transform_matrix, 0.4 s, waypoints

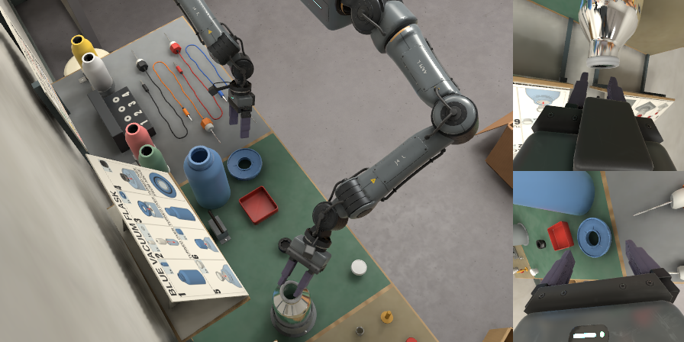R 388 48 127, 38 38 -84, -8 -90 -44, 94. L 563 621 280, 76 28 -59, -34 94 0, 38. Camera 747 975 1627, -19 -44 -88, -84 53 -9
right matrix: 0.920 -0.079 0.383 0.388 -0.234 -0.896 0.377 0.048 0.313 -0.437 -0.843 0.127; gripper: 0.094
left matrix: -0.551 -0.339 0.762 0.563 -0.198 0.941 0.275 0.621 -0.810 0.000 -0.586 0.280; gripper: 0.038

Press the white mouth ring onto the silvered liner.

left matrix: -0.551 -0.339 0.762 0.561 -0.199 0.941 0.275 0.622 -0.810 0.000 -0.586 0.258
